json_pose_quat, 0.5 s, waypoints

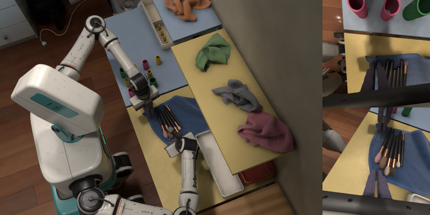R 407 -5 20, -12 49 -86, 97 24 0, 8. L 363 172 17, 3 -13 -99, 97 24 0, 8. Base. Camera 267 -600 1515, 9 46 -88, 93 -35 -9
{"right": {"position": [0.407, -0.005, 0.020], "rotation": [0.205, -0.595, -0.760, -0.160], "gripper": 0.008}, "left": {"position": [0.363, 0.172, 0.017], "rotation": [0.054, 0.617, 0.784, -0.041], "gripper": 0.008}, "base": [0.000, 0.000, 0.000]}

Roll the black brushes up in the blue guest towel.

{"right": {"position": [0.412, -0.005, 0.017], "rotation": [0.206, -0.595, -0.760, -0.161], "gripper": 0.005}, "left": {"position": [0.367, 0.174, 0.015], "rotation": [0.054, 0.616, 0.784, -0.041], "gripper": 0.005}}
